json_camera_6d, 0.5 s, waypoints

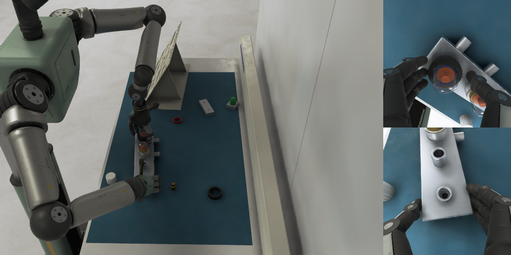R -183 217 1523, 1 6 100, 100 -2 -1, 76, tips 0 -50 145, 23 40 146, 0 45 146, -23 46 146. L -208 33 1686, 1 75 67, 64 50 -58, 66, tips 0 42 145, 23 -41 147, 0 -41 147, -23 -42 146. Base. Camera 2095, -1 -75 -66
{"right": {"position": [-0.183, 0.217, 1.523], "rotation": [-0.016, -0.998, 0.062, 1.000, -0.017, -0.009], "gripper": 0.076, "thumb": [0.000, -0.050, 0.145], "index": [0.023, 0.040, 0.146], "middle": [0.000, 0.045, 0.146], "ring": [-0.023, 0.046, 0.146]}, "left": {"position": [-0.208, 0.033, 1.686], "rotation": [0.764, -0.435, 0.476, 0.645, 0.504, -0.575], "gripper": 0.066, "thumb": [0.000, 0.042, 0.145], "index": [0.023, -0.041, 0.147], "middle": [0.000, -0.041, 0.147], "ring": [-0.023, -0.042, 0.146]}, "base": [0.000, 0.000, 0.000]}

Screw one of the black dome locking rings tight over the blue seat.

{"right": {"position": [-0.183, 0.217, 1.523], "rotation": [-0.012, -0.998, 0.061, 1.000, -0.013, -0.009], "gripper": 0.061, "thumb": [0.000, -0.043, 0.145], "index": [0.023, 0.039, 0.146], "middle": [0.000, 0.040, 0.146], "ring": [-0.023, 0.041, 0.146]}, "left": {"position": [-0.206, 0.032, 1.687], "rotation": [-0.225, -0.647, 0.729, 0.974, -0.157, 0.161], "gripper": 0.066, "thumb": [0.000, 0.043, 0.145], "index": [0.023, -0.041, 0.147], "middle": [0.000, -0.041, 0.147], "ring": [-0.023, -0.041, 0.146]}, "base": [0.001, -0.001, 0.000]}
